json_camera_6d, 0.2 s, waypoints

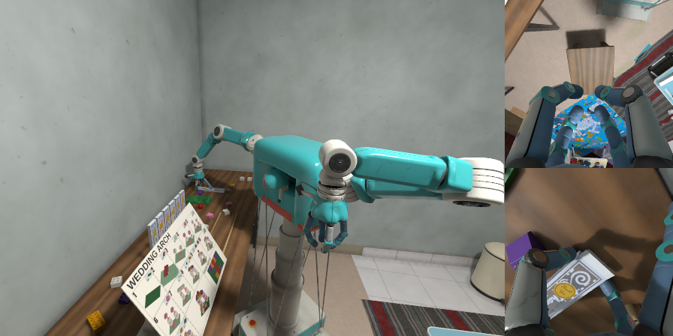R -379 140 1656, -4 94 33, 10 -33 94, 43, tips 0 -28 123, 95 0 109, 0 28 123, -92 0 112. L 170 180 560, -3 94 33, 13 -32 94, 23, tips 0 18 123, 18 0 123, 0 -18 123, -18 0 123. Base. Camera 710, 3 -94 -33
{"right": {"position": [-0.379, 0.140, 1.656], "rotation": [-0.994, -0.070, 0.082, 0.100, -0.326, 0.940], "gripper": 0.043, "thumb": [0.000, -0.028, 0.123], "index": [0.095, 0.000, 0.109], "middle": [0.000, 0.028, 0.123], "ring": [-0.092, 0.000, 0.112]}, "left": {"position": [0.170, 0.180, 0.560], "rotation": [-0.991, -0.070, 0.114, 0.130, -0.325, 0.937], "gripper": 0.023, "thumb": [0.000, 0.018, 0.123], "index": [0.018, 0.000, 0.123], "middle": [0.000, -0.018, 0.123], "ring": [-0.018, 0.000, 0.123]}, "base": [0.000, 0.000, 0.000]}

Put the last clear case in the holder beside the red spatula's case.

{"right": {"position": [-0.375, 0.114, 1.646], "rotation": [-0.994, -0.071, 0.082, 0.101, -0.326, 0.940], "gripper": 0.041, "thumb": [0.000, -0.027, 0.123], "index": [0.094, 0.000, 0.110], "middle": [0.000, 0.027, 0.123], "ring": [-0.095, 0.000, 0.110]}, "left": {"position": [0.170, 0.180, 0.560], "rotation": [-0.991, -0.070, 0.114, 0.130, -0.325, 0.937], "gripper": 0.023, "thumb": [0.000, 0.019, 0.123], "index": [0.018, 0.000, 0.124], "middle": [0.000, -0.018, 0.123], "ring": [-0.018, 0.000, 0.123]}, "base": [0.000, 0.000, 0.000]}
